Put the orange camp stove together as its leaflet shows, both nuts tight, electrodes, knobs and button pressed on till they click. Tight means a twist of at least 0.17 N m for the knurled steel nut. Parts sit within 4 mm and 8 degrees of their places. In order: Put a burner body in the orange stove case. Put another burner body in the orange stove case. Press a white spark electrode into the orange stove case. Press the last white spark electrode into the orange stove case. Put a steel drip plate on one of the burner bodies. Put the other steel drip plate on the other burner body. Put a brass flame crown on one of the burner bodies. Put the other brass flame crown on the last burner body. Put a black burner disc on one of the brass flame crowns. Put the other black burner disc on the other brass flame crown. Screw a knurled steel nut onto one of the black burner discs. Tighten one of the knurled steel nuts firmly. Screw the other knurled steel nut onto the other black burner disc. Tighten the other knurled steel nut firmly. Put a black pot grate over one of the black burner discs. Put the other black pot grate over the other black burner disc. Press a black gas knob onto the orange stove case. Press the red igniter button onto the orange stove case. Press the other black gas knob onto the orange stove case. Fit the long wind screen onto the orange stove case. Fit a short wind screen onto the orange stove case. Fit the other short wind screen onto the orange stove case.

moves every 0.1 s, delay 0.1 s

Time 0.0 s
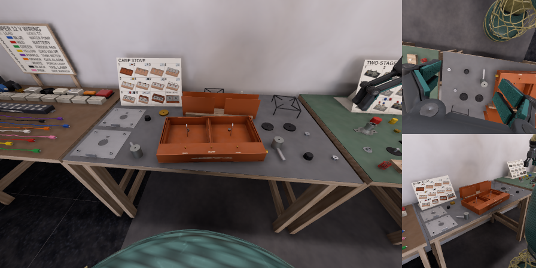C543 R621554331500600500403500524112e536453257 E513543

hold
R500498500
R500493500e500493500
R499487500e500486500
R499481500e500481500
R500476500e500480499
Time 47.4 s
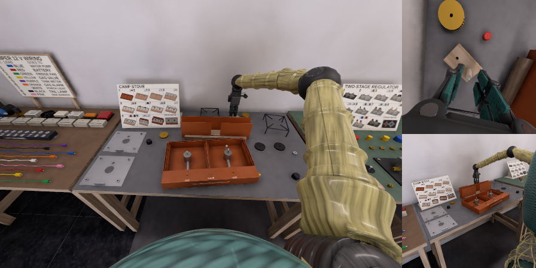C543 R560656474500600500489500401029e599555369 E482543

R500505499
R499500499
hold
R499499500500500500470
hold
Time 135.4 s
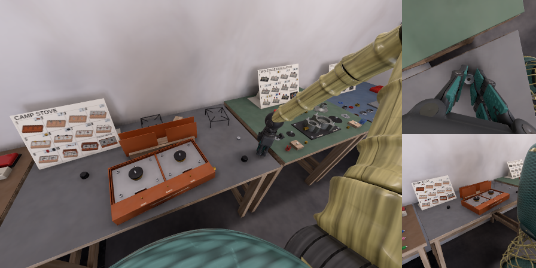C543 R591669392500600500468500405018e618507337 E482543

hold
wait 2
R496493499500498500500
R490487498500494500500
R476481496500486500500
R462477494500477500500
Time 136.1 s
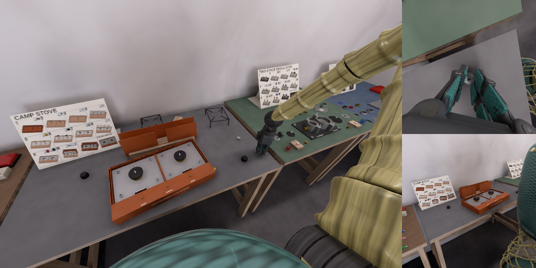C543 R587665392500600500474500403019e618506335 E482543

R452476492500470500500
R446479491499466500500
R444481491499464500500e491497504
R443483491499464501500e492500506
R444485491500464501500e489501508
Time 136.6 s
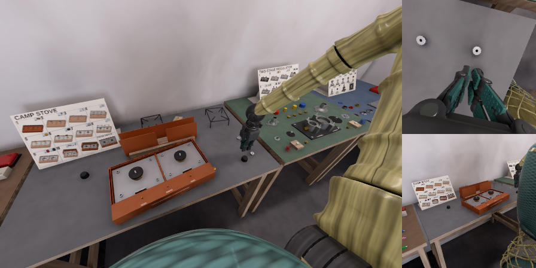C543 R560653388501600500535499406008e612500335 E482543

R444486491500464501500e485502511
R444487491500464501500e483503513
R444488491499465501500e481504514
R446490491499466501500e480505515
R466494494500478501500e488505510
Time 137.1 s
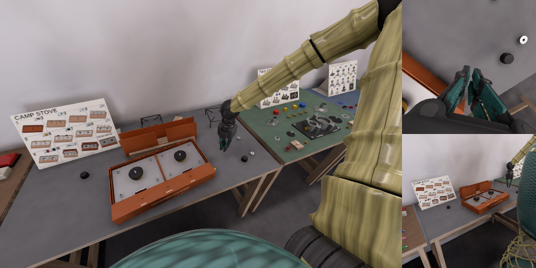C543 R530646383501600499586499449008e602500342 E482543

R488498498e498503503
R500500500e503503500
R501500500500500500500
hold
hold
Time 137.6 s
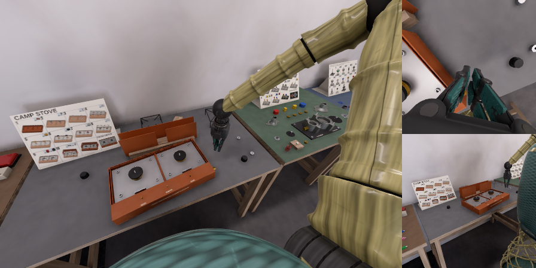C543 R523645382500600500592500461008e598501344 E482543

R504500500500501500500
R513501501500502500518
R526504504500504500500
R540506506500506500535
R551508507500508500500e539509484
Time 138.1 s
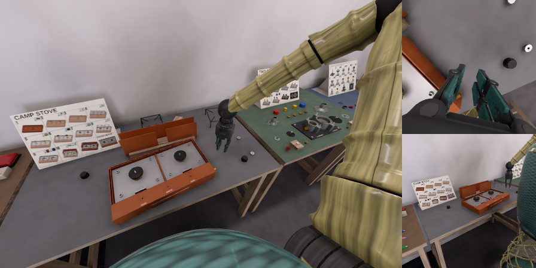C543 R532646383501600500590499457030e602501342 E482543

R559509508500509500511e544512481
R561512509500509500500e542512480
R559515509500509500500e536513482
R553518507500509499500e529514486
R545521506500507499500e521514492
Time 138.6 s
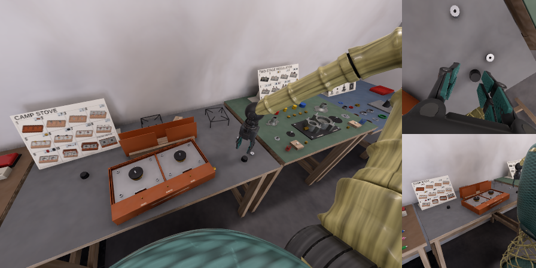C543 R563653388499600499582501442049e624508332 E482543

R531520505501505499500e511512499
R517517503e504508503
R507510500500501499500e499504504
R502504499e498501503
R499501500e498500502
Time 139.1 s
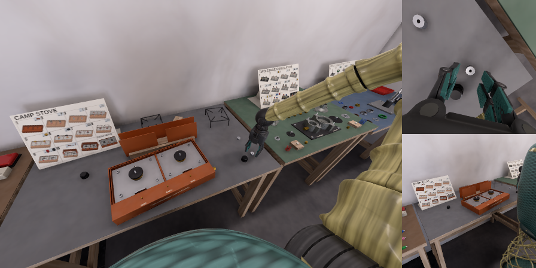C543 R576662389499600500578500437049e632514331 E482543

Re498500502
hold
hold
R502505502500500500503
R504511504500500500490
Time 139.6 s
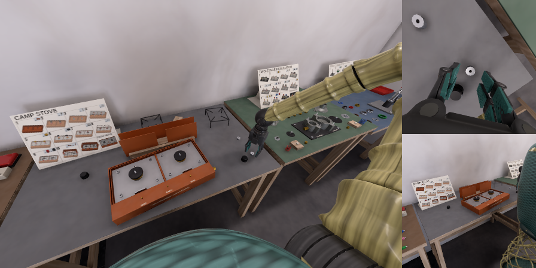C543 R576663389500600500578500437050e631515331 E482543

R503514504
R501513502e498508507
R500507500e499505504
R500501500e500501501
hold
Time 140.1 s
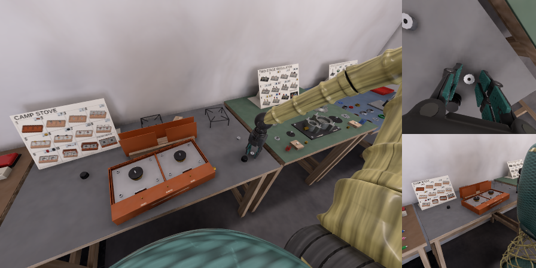C543 R577668391500600499578500437039e630518335 E482543

hold
R499500499501500500470
hold
hold
hold
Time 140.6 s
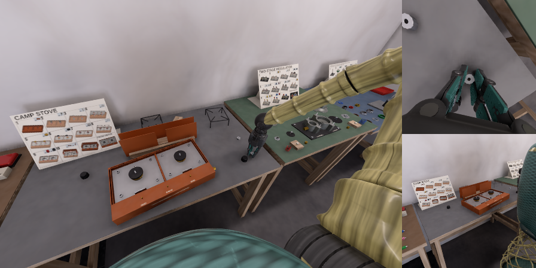C543 R577669391500600500578501437018e630518335 E482543

hold
hold
R498493500
R495485498500499499500e502494494
R484476495500495499500e498489493
R471471491499491500500
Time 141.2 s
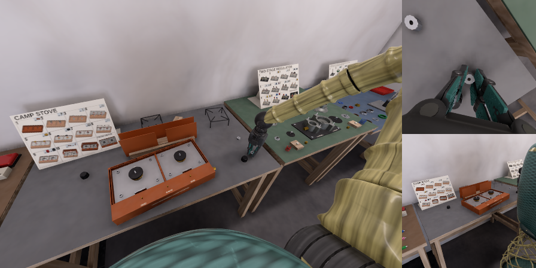C543 R576666390500600501578500438018e630517333 E482543

R458470488499487500500
R449473486500485500500e478482505
R446478485500483500500e474486510
R445481484499483500500e473488512
R443484484499483501500e470490514
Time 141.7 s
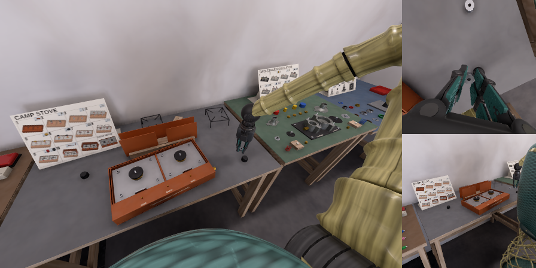C543 R554651384501600501591500459018e620506334 E482543

R441487484500482501500e467491516
R441490483500482501500e464493517
R441491483499482501500e462495517
R441493483499482501500e460497518
R441494484500481501500e458498518
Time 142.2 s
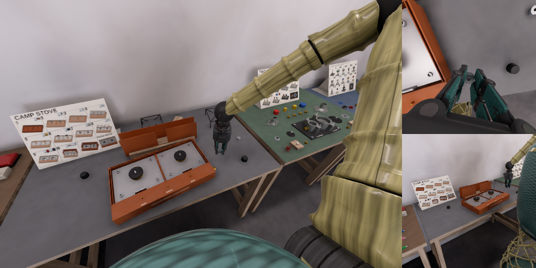C543 R522644376501600500600499491018e600501343 E482543

R441495484500482501500e457499516
R441495483499482501500e456501515
R441495483499482501500e456503514
R441495484500482501500e456504513
R441496484500482501500e455506511
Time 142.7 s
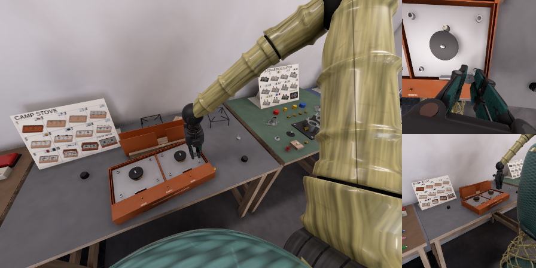C543 R490641367501600500597499526018e575500352 E482543

R440496484500482501500e455507510
R440497483500482501500
R441498483500482501500
R441499484500481501500
R442500484499482501500e456516507
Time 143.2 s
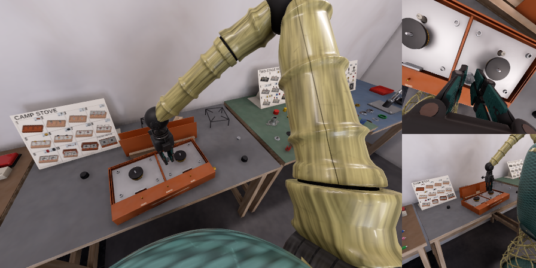C543 R458639357501600500582499558018e548503357 E482543

R444503484499483501500e456518506
R449505486500484501500e459517504
R457506488500487501500e466516503
R467506491500490501500e473514502
R479507495500493501500e481510501
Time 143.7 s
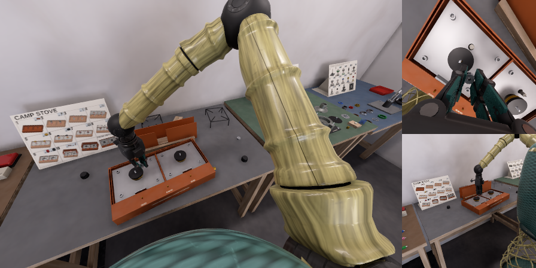C543 R429641350501600499560500580018e525512359 E482543

R487507497500496501500e488508501
R493505498e493505500
R497503500501499500500e497502500
R500501500
R500501500500500500500
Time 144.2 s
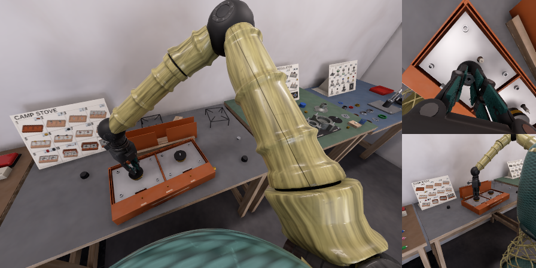C543 R422644348500600500554500584018e518515360 E482543

hold
R500500500
hold
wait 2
R501500499
R501501499
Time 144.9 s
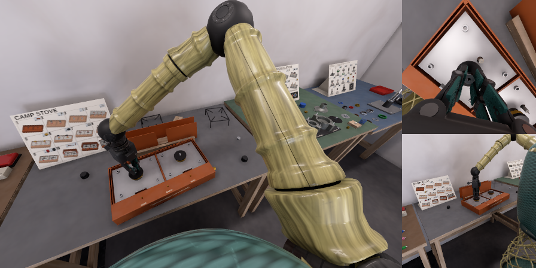C543 R422644348500600500554500584018e518515360 E482543

R501501499
R500502499
R500504500
R500506500
R500506500
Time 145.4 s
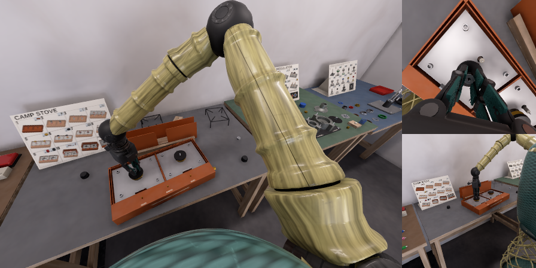C543 R422646348500600500554500584018e518516360 E482543

R500505500
R500504499500500501500
R500500500500500500500
hold
hold
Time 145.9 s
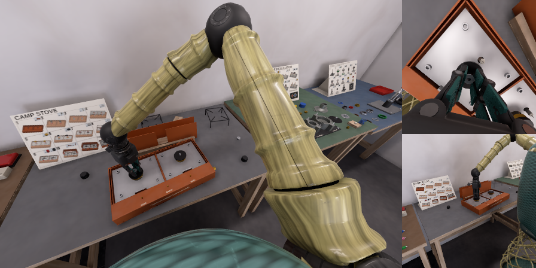C543 R422647348500600500554500584018e517517360 E482543

hold
hold
hold
R500500500500524500509
R500500500500548500500
R500500499500555500500
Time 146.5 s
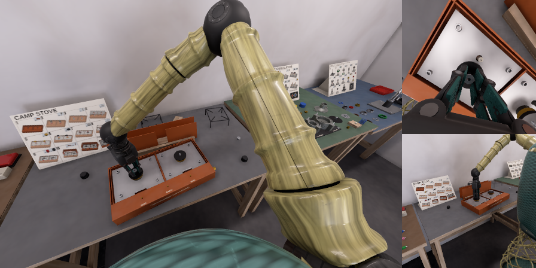C543 R422647348500600499573501568018e516515359 E482543

R500500499500555500500e481477477
R500499500500556500500
R500499500500556499500
R500499499501556499500
R500499499501556499500
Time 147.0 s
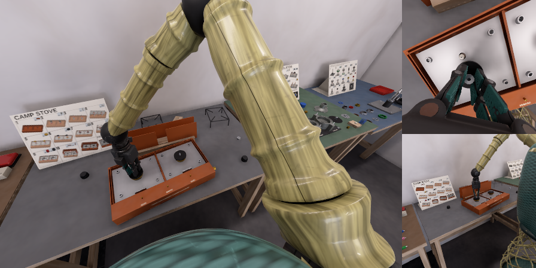C543 R422647348499600499591500459018e502499342 E482543

R500499499500555499500
R500499499500555499500
R500499499500555500500e475486468
R500499499501554500500
R500499500500551499500e483493479
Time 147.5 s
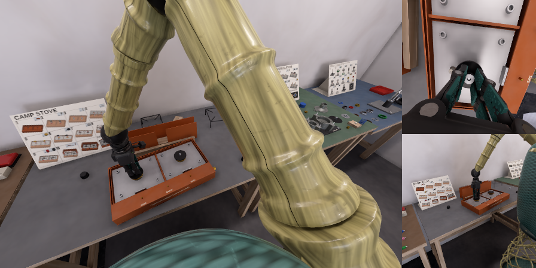C543 R422648348499600499520499402018e491492329 E482543

R500499499500546499500e493498492
R500499500500545500500e499499498
R500499499500544500500e500500500
R500499499500544500500e500500500
R500499499499544500500e502500502
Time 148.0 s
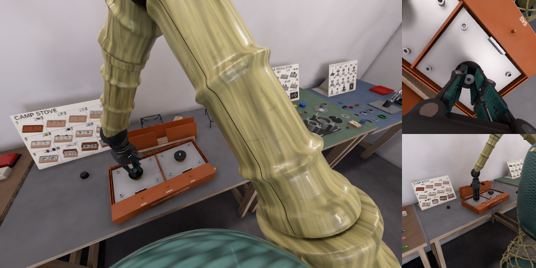C543 R422648348500600500436500423018e486491323 E482543

R500499499499544500500e502501503
R500499499500544500500e502500502
R500499499500545500500e501500501
R500499499500543500500e500500499
R500499499500532500500e501500501
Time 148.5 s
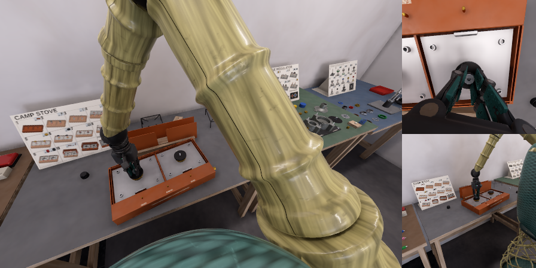C543 R423648348500600500400500497018e486491323 E482543

R500499499500520500500e503501504
R500499499499515500500e504501504
R500499499499514501500
R500499499500514501500e500499499
R500499499500515500500e501500502
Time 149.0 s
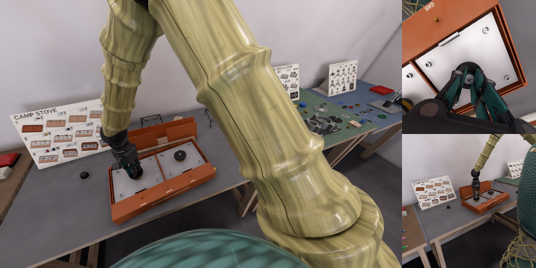C543 R422647348499600499406500534018e487491323 E482543

R500499499500514500500e500500501
R500499499500520500500e500500500
R500500499500532500500e500501500
R500500499500541500500e500500499
R500500500499544500500e499500499
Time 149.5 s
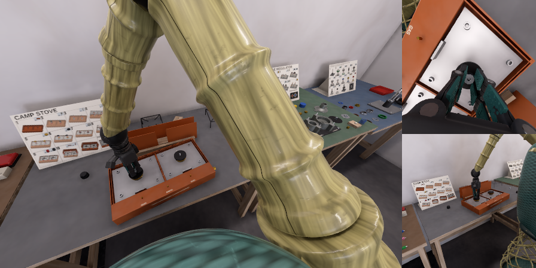C543 R422648348500600500431500572018e487491323 E482543

R500500500499544500500e501500502
R500500499500541500500e501500502
R500500499500535500500e500500499
R500500499500524500500
R500499499500511500500e498499498
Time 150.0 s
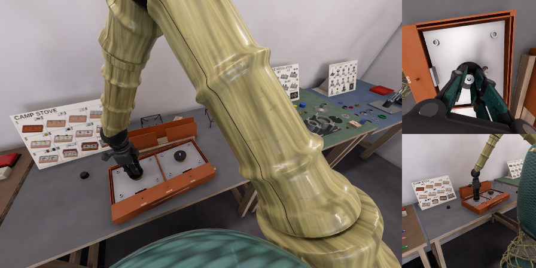C543 R422647348500600499498500600018e486491323 E482543

R500499499500503500500
hold
hold
R500500499500476500514
R500500499500451500509e523510529
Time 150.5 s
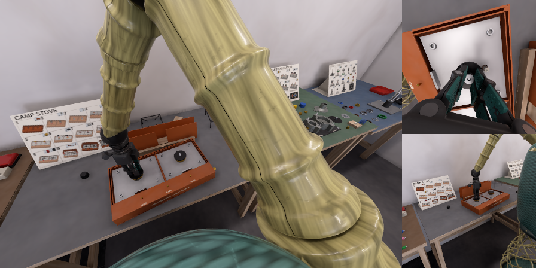C543 R423648348500600500499500600018e486491322 E482543

R500500500500443500500
R501500501500443500500e529516536
R500500500500443500500
R500500500500443500500e527521535
R500500500500443500500
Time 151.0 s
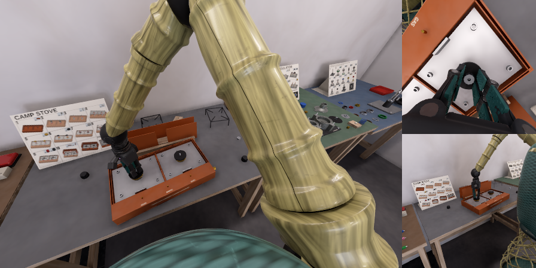C543 R422648348500600500411500546027e499497339 E482543

R500500500500443500500e525524531
R500500500500443500500
R500500500500444500500e522525525
R500501500500445500500e520526523
R500501500500446500500e517525521
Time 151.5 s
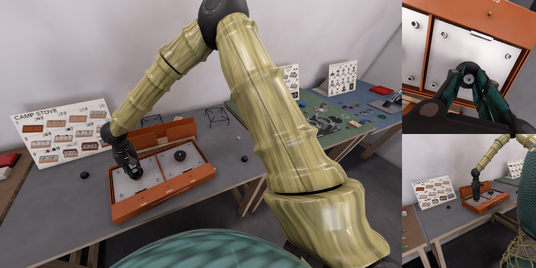C543 R422647348500600499418499443027e513510355 E482543

R500500500500446500500e515523518
R500500500500446500500e514522516
R500500499501447500500e513521514
R500500500501448500500
R500501500500448500500e510519511
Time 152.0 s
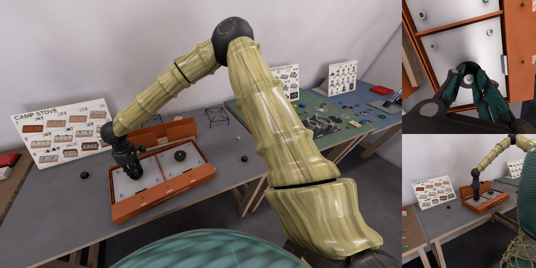C543 R422648348500600500506500400027e521523365 E482543

R500500499500448500500e510520511
R500501499500448500500
R500500500500448500500e508516508
R500500500500448500500
R500500500500448500500e507516507
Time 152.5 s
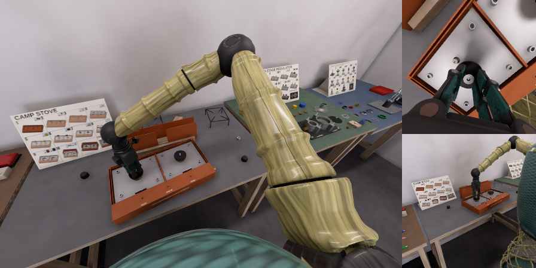C543 R423648348500600499587500451027e526533370 E482543

R499500500500449500500
R500500500500449500500e504514505
R500500499500448500500e506515506
R500500499500448500500
R500500500500448500500e504512504
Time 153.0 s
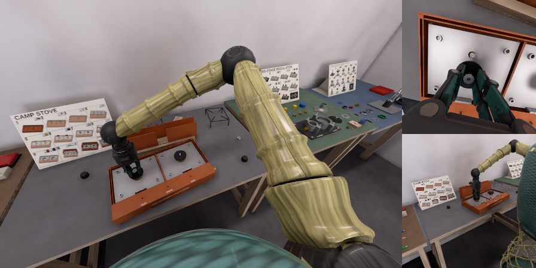C543 R423648348500600499589500546027e529541373 E482543

R500500500500448500500
R500500500500449500500e505512504
R500500500500453501500
R500500500500462500500e504508503
R500500500500475500500
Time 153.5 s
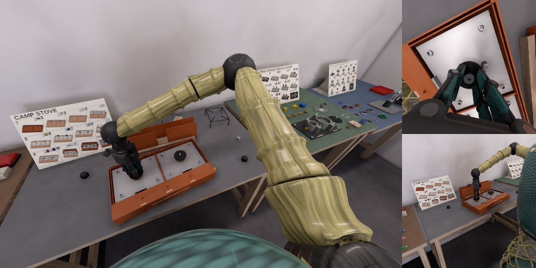C543 R423648348500600500510501600027e532547375 E482543

R499500499500489500500
R499500499500497500500
hold
hold
R500500500500521500489e499497499
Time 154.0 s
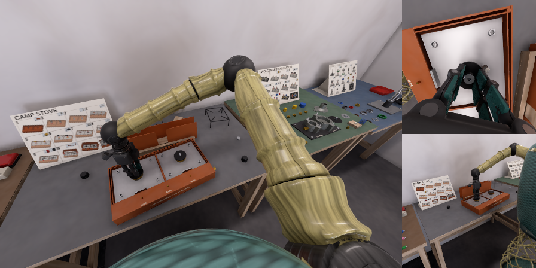C543 R422648348500600499499501600027e532548376 E482543

R500500500500542500500e498493498
R500500499500550500500e497490497
R500500500500552500500e498489497
R500500500500552500500e496489496
R501500500500552500500e496488496
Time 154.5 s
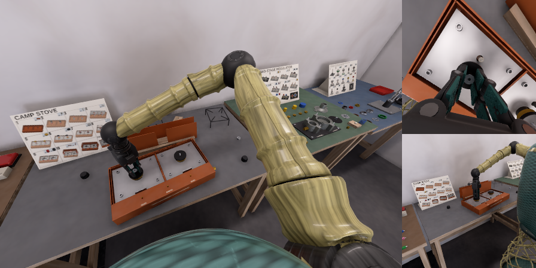C543 R422648348499600499572501570020e531544374 E482543

R501500500500552499500e496488496
R501500500500552499500
R501500500500551500500e494486494
R501500500500551500500e496487495
R501500500500552499500e493486494
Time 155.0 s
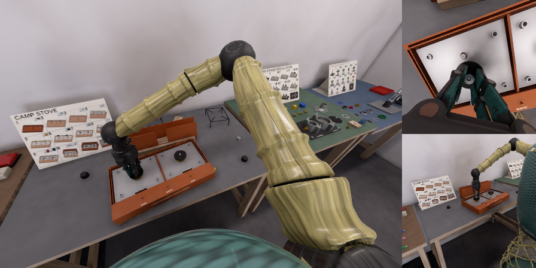C543 R422648348499600499598501479019e528537372 E482543

R501500500500552499500e492485493
R501500500500551499500
R501500500500552499500e491483491
R501500500500552499500e491484491
R501499500500552500500e491482490
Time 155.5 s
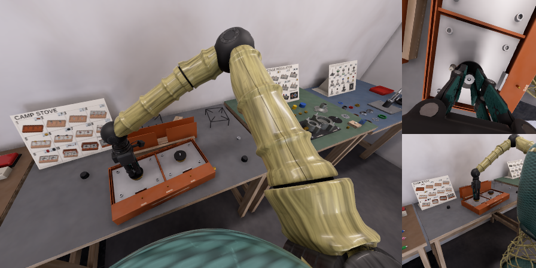C543 R422648348499600499536500407019e524529368 E482543

R501499499500552499500
R501499499500553499500e487480487
R501499499500553499500
R501499499500553500500e486478483
R501499499500554500500
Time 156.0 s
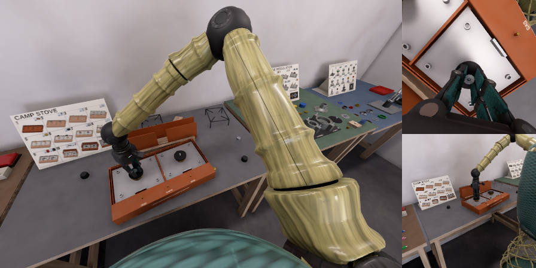C543 R422648348499600499440499420019e518518361 E482543

R500499499500555499500e482477480
R500499499500556499500
R500499499500556500500e478475474
R500499499500557500500
R500499499500557499500e475477470
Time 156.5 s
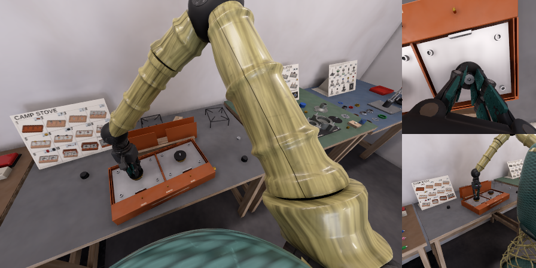C543 R422648348499600499401499513019e508505350 E482543

R500499499500557499500
R500499499500557500500e474480467
R500499499501556500500
R500499499501554499500e474486467
R500499499500544499500
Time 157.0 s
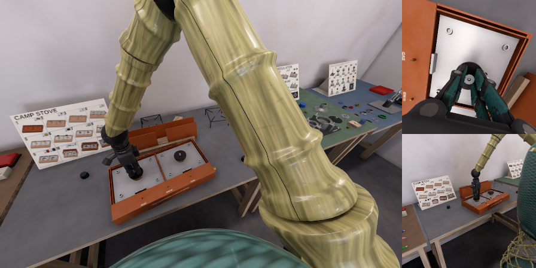C543 R422648348499600499465501594019e494494333 E482543

R500499500500530500500
R500499500501515500500
hold
hold
R500499500500476500515
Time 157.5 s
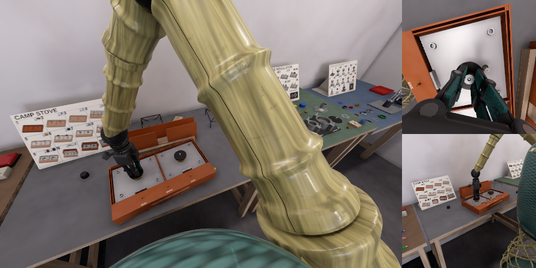C543 R423648348500600500503500600019e487491325 E482543

R500499500500452500508e523510529
R500500500500443500500
R500500500500443500500e527517535
R500500499500443500500
R500500500500443500500e527522533
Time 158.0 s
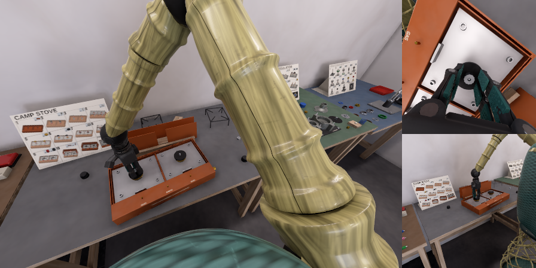C543 R422648348500600499423500564032e498497338 E482543

R500500500500443500500
R500500500500443500500e524525529
R500500499500443500500
R500501500500444500500e520526525
R500501500500445500500
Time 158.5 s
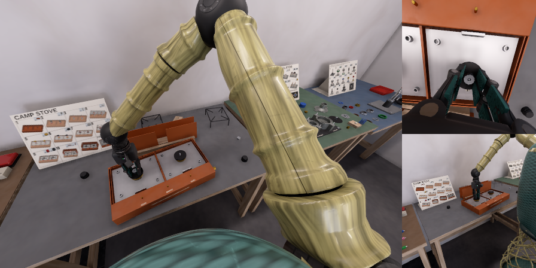C543 R422648348500600500408500462028e512509354 E482543

R500500500500445500500e517524520
R499500499500446500500
R500501499500446500500e513523515
R500500500500446500500
R500500500500448500500e511520512
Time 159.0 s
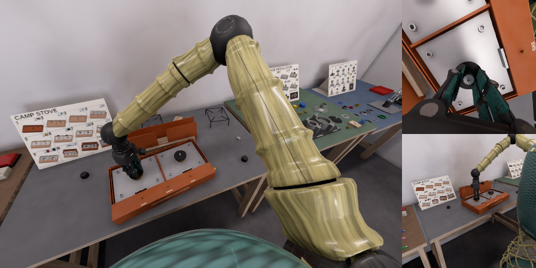C543 R423648348500600499487499401028e521522364 E482543

R500500500500449500500
R500501499500448500500e509518510
R499500499500448500500
R500500500500449500500e508517508
R500499500500448500500
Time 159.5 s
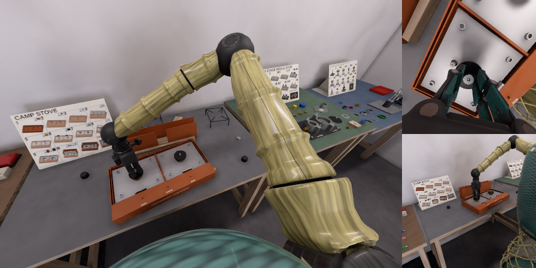C543 R422648348500600499576500435028e525532369 E482543

R500501500500448500500e507516507
R500500500500448500500
R500501500500448500500e507514506
R499499499500448501500e506514505
R500500499500448500500e506513505
